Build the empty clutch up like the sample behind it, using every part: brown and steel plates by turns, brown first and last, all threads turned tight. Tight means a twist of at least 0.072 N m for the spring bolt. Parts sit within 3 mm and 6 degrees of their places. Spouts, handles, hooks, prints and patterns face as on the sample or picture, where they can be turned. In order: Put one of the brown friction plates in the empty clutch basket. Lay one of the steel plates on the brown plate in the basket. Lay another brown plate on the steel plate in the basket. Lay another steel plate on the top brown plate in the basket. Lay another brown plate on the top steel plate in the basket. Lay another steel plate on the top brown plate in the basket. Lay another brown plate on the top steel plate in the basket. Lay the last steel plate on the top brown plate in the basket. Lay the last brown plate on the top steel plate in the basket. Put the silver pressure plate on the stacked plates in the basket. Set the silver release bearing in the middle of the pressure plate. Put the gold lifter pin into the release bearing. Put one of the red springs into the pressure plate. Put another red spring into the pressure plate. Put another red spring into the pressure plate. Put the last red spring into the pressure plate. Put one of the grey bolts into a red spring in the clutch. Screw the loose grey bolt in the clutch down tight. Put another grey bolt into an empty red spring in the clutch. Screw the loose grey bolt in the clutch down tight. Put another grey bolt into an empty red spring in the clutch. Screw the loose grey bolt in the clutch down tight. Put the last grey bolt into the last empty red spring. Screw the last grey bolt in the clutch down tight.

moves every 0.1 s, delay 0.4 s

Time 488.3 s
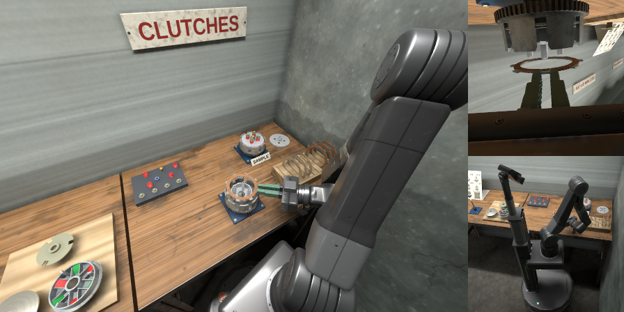C545 R516626338406517529471500404011e564522316 E550545

R500502500
R500505500501500501500
R500509500
R500511500
R500509499500501500500
R500506499500501500512
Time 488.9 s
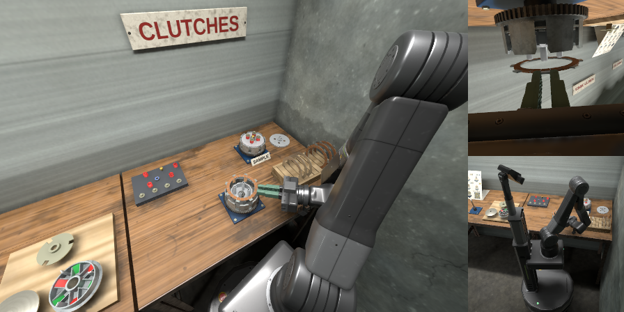C545 R516627338406518528471500404011e565522317 E550545

R500503499500500500500
hold
hold
hold
hold
